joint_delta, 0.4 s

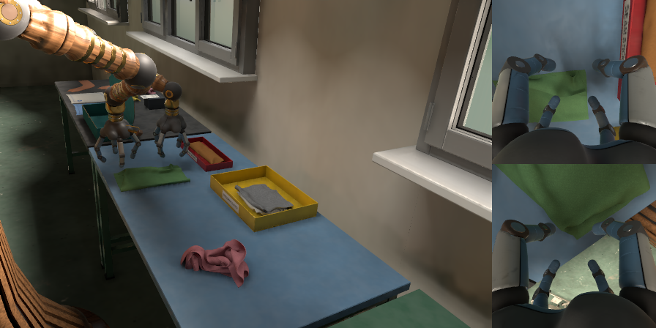R joints -24 67 -106 66 72 -60 -81, 443 378 87, 1 12 -99, -100 3 -1, 99, tips 0 -60 179, 60 0 179, 0 59 179, -60 0 179. L joints 52 71 -114 82 66 -69 -104, 683 382 89, 0 12 -99, 82 57 7, 99, tips 0 60 179, 59 0 179, 0 -59 179, -60 0 179. Torso joints 549. Base. Camera 104 -1315 808, 46 79 -40, 88 -48 6

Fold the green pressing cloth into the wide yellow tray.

R573515480603487451635500t500500500i500500500m500500500r500500500 L540516506513537512470501t500500500i500500500m500500500r500500500
